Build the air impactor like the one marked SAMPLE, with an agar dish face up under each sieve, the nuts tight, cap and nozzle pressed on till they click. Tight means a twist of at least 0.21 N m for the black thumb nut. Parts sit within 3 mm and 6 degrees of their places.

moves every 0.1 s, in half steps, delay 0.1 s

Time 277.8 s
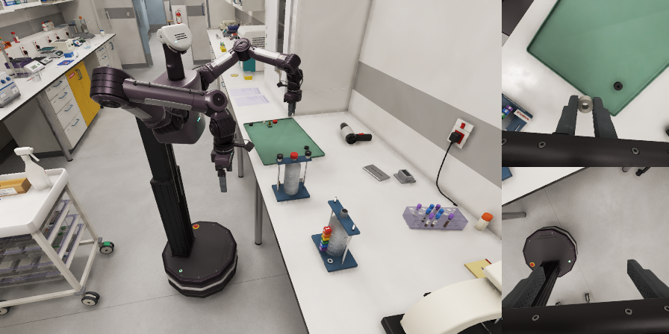C537 R476654434500600500490500401110e403564424 L557662591500600500566500575019e490581620

L503500486503500501500 B525469453
B530463443
B534458436
B537454430
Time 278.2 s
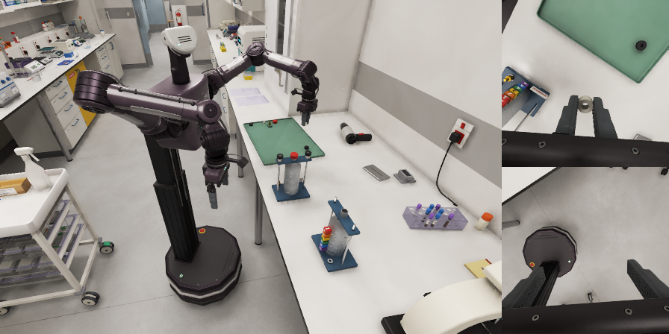C537 R470654406499600500474500404110e394564407 L575663548499600501577500563019e516581582

B538452427
B538451425
L494496502 B538451425
B537453428
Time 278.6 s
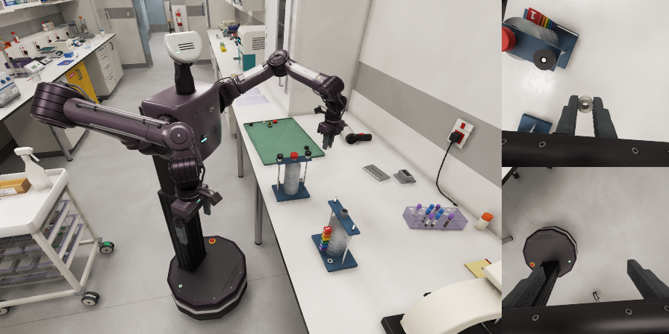C537 R452654372500600500453500412110e378564389 L587662486500600501590500544019e537581533

B535456433
B531461440
B527467449
B522473459
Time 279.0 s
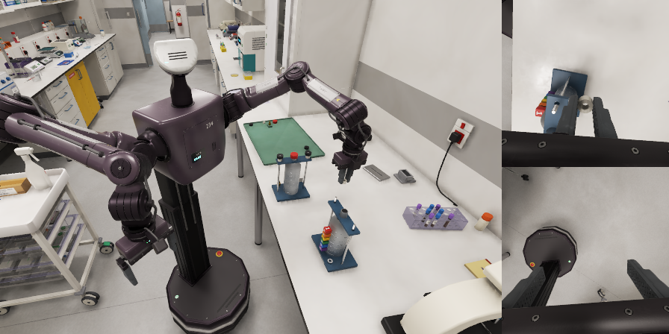C537 R431655344500600501436501423110e363564378 L585662430500600501597500526019e546581490

B516481470
B509489482
hold
hold
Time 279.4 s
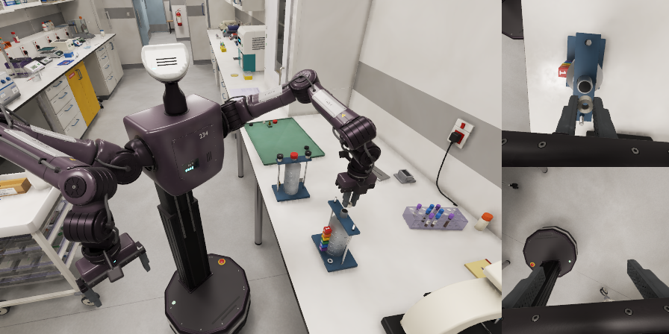C537 R420654336500600501430501428110e357564375 L581662409500600501598500518019e547581475

hold
hold
hold
hold
